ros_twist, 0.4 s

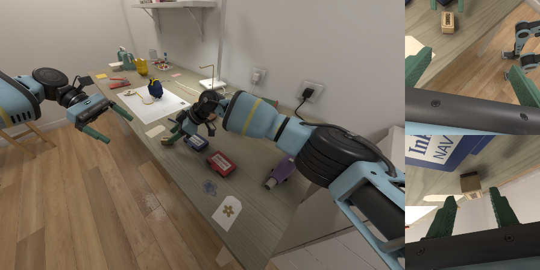R 624 141 44, -2 72 -69, -100 -4 -1, 48. L 584 306 109, -14 -76 -64, -98 18 1, 110. Camera 245 4 402, 73 4 -68, 5 -100 0

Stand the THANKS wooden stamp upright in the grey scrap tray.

right_twist: {linear: {x: -0.001, y: 0.003, z: -0.044}, angular: {x: 0.12, y: 0.01, z: 0.00}}
right_gripper: {position: 0.048}
left_twist: {linear: {x: 0.000, y: 0.000, z: 0.000}, angular: {x: 0.00, y: 0.00, z: 0.00}}
left_gripper: {position: 0.110}
